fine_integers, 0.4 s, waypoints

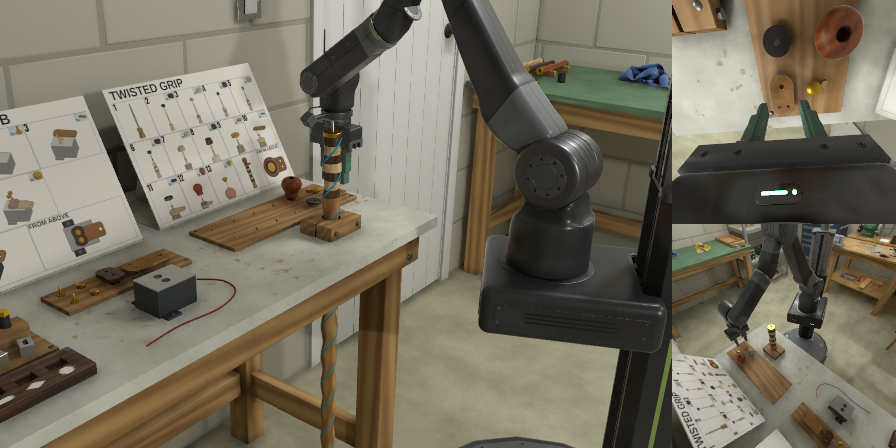R 514 -283 58, 0 0 -100, 90 -44 0, 42. Base. Camera 169 1306 600, 20 -91 -37, -98 -22 2
51442,-28283,5775,-26602,-16690,-19,4167,0,0,0

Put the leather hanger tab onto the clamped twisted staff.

51391,-28203,2612,-26600,-16685,-19,4167,0,-7,0
